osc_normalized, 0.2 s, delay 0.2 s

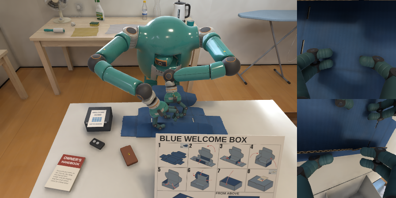R 577 -25 59, 1 54 -84, -27 81 52, 47, tips 0 -33 131, 12 32 131, -12 32 131. L 492 19 7, 50 14 -85, 4 -99 -14, 46, tips 0 31 128, 12 -32 130, -12 -32 131. Base. Camera 1193 -158 734, -77 3 -64, 3 100 1

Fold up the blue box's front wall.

[0.141, -0.135, 0.149, 0.000, 0.000, 0.000, -0.21, 0.000, -0.041, 0.021, 0.000, 0.000, 0.000, 0.000, 0.000, 0.000, 0.000, 0.000, 0.000, 0.000, 0.000, 0.000, 0.10, 0.000, 0.000, 0.000, 0.000, 0.000, 0.000, 0.000, 0.000, 0.000, 0.000, 0.000, 0.000]
